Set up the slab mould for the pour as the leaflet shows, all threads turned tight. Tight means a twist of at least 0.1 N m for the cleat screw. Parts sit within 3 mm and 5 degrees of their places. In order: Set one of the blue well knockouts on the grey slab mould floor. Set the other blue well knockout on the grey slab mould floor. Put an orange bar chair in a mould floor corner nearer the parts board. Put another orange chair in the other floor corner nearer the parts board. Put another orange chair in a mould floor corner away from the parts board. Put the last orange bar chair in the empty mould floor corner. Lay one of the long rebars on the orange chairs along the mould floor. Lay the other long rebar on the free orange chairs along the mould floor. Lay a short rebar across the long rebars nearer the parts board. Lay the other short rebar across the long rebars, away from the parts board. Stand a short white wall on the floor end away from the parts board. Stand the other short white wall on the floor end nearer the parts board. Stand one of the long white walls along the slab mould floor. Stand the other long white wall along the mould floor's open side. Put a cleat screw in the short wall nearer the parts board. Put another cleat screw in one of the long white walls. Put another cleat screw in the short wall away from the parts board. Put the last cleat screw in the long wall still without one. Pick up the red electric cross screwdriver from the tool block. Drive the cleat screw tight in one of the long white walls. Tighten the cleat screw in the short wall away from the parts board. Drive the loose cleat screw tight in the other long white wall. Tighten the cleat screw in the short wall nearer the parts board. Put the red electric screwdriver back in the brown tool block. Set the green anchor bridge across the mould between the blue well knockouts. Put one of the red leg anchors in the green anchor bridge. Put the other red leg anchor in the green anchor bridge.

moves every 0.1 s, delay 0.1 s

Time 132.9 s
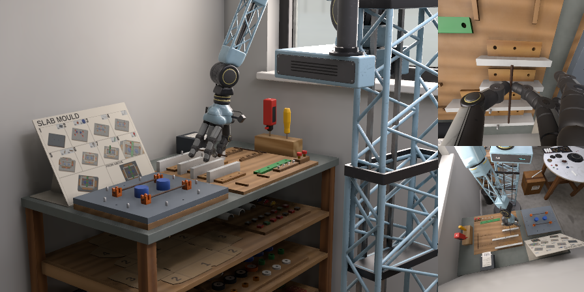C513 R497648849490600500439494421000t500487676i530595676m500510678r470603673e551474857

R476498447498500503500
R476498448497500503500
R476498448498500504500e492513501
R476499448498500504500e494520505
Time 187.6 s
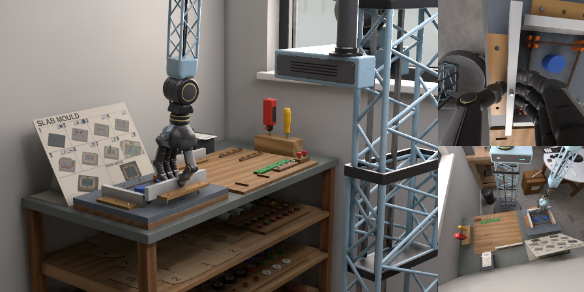C513 R468649760494600504421493561010t500482675i530515677m500515677r470515678e488467752

hold
R501499500
R499499501
R498498504
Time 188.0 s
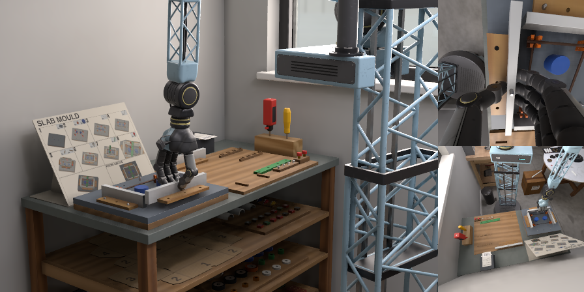C513 R468650760494600504421493561010t500482675i530515677m500515677r470515678e488467752

R497498507501501500500
R498499506
R499501503
R500504500
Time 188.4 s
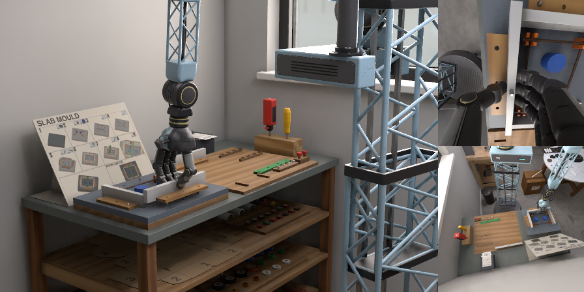C513 R467650762494600505421492561010t500482675i530515677m500515677r470515678e488467753

R500507500
R501510500
R501510500
hold
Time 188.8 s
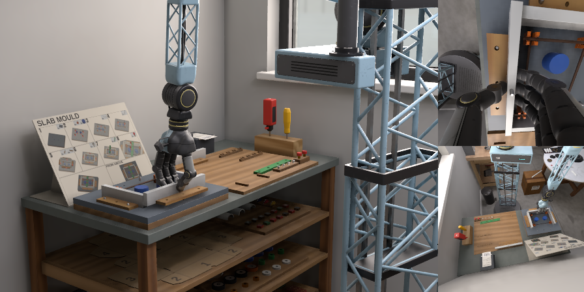C513 R467652762494600505421492561010t500483674i530516677m500516677r470515678e487469752

hold
hold
hold
R501501500t500513495i500493497m500493497r500492497
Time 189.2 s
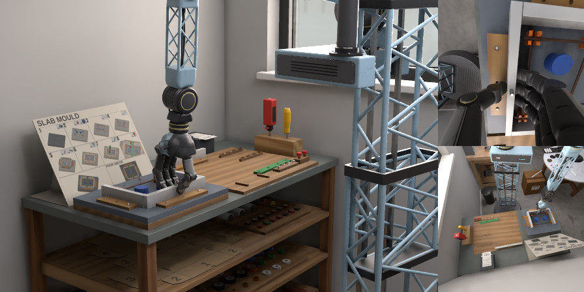C513 R467654762494600505421492561010t500482674i530516677m500516677r470515678e487471751

Rt500501500i500499500m500499500r500499500
Rt500499500i500501500m500501500r500501500
hold
Rt500499500i500501500m500501500r500501500
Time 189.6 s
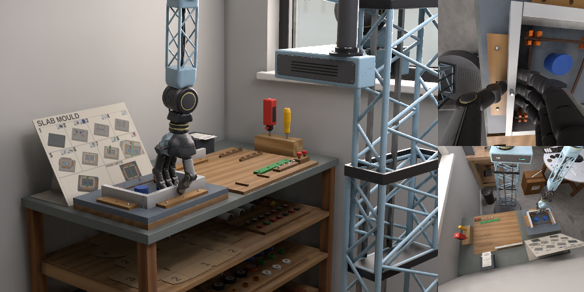C513 R467654762494600505421492561013t500481675i530517678m500517678r470517678e486471751

R500500501
Rt500499500i500501500m500501500r500501500
Rt500499499
Rt500499499
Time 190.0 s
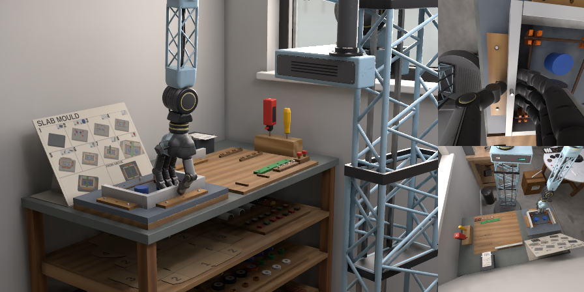C513 R467654762494600505421492561016t500479675i530519678m500518678r470518678e486471751

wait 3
R500486500
R500471503t500499501i500502500m500502500r500502500
R499461512t500497501i500504500m500504500r500504500
R501462523r500504500
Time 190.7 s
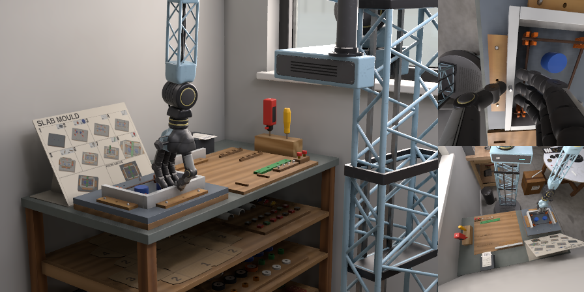C513 R466649762494600505421492561017t500479674i530519678m500519678r470519678e489466753

R499472538t500497501i500503500m500503500r500503500
R499484549r500502500
R499494556e514498568
R498498557e516502569
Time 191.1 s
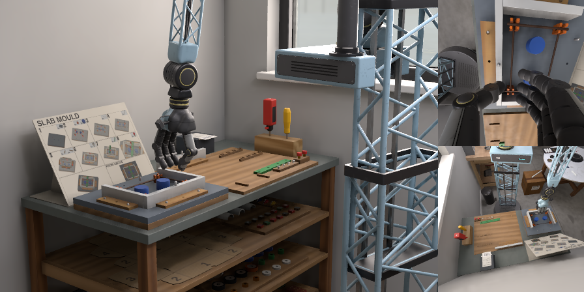C513 R466637776494600505421492561024t500476675i530523678m500523678r470523678e496455770

R499500558499500500500t500499500e518505566
R499500557
R499499557
R499499557
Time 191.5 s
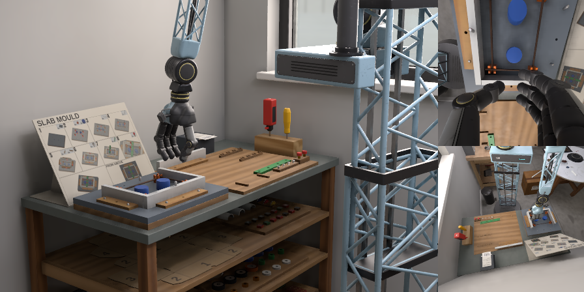C513 R466636799494600504421493561025t500475676i530523678m500523678r470523678e503457797

R499500557500500499500
R499500556
R499500556
R500500557e530514546
